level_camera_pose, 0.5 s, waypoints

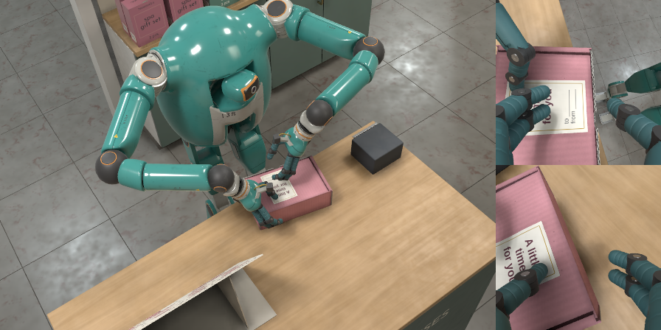R -28 1375 954, 57 81 11, 1 13 -99, 66, tips 0 -42 145, 12 40 147, -12 41 147. L -22 1334 1082, -55 83 -9, -27 -8 96, 61, tips 0 40 145, 12 -38 147, -12 -39 147. Base. Camera 1459, -6 77 63, 100 8 0
R493844489557581511501513401066t500500500i500500500m500500500 L495834520445583491473492596061t500500500i500500500m500500500 B500500500

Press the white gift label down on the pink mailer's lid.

R493846489556582510501512401065t500501501 L495833520444583491473492596061
